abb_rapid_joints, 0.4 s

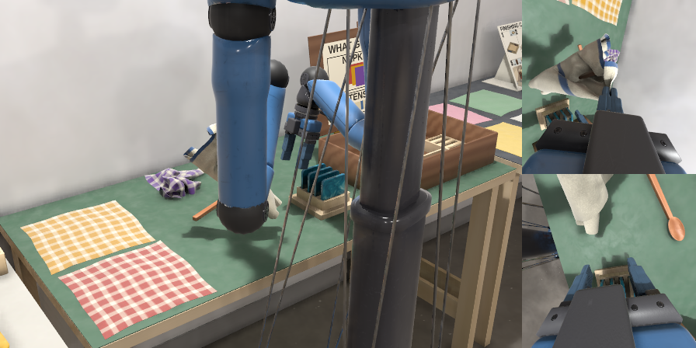R joints 19 -19 130 18 -112 -89, 308 -227 973, 7 28 -96, 97 -23 0, 66. L joints -62 -11 143 -35 -95 124, 350 -24 1139, 73 -17 -66, 64 -15 75, 2. Torso joints 797. Base. Camera -681 1035 1678, 60 -68 -42, -75 -66 -1
T_ROB_R: MoveAbsJ [19.0,-19.0,130.4,17.9,-112.1,-89.3], vmax, fine, tool0;
T_ROB_R: g_MoveTo 65.6;
T_ROB_L: MoveAbsJ [-62.0,-10.6,143.3,-34.6,-94.8,123.8], vmax, fine, tool0;
T_ROB_L: g_MoveTo 2.0;
Set_torso [797.0];
Set_base [0.0,0.0,0.0];

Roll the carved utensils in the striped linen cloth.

T_ROB_L: MoveAbsJ [-62.1,-10.6,143.4,-34.7,-94.8,123.9], vmax, fine, tool0;
T_ROB_L: g_MoveTo 3.1;
Set_base [-0.2,0.0,0.0];
